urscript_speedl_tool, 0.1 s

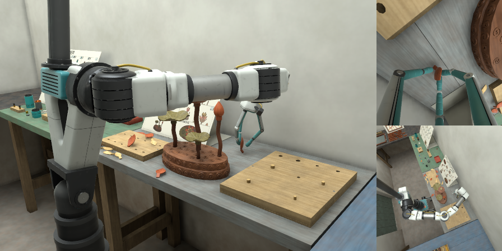R 194 496 1290, -23 97 11, -92 -25 30, 16, tips 0 -26 199, 7 4 199, -7 5 200. Base. Camera 543, -1 31 95, 100 4 0

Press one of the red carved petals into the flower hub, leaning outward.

speedl(in_tool([-0.002, -0.009, -0.004, 0.49, 0.07, 0.09]), a=5)
rq_move(232)
set_thumb([0.000, 0.000, 0.000])
set_index([0.000, 0.000, 0.000])
set_middle([0.000, 0.000, 0.000])
set_base([0.000, 0.000, 0.00])
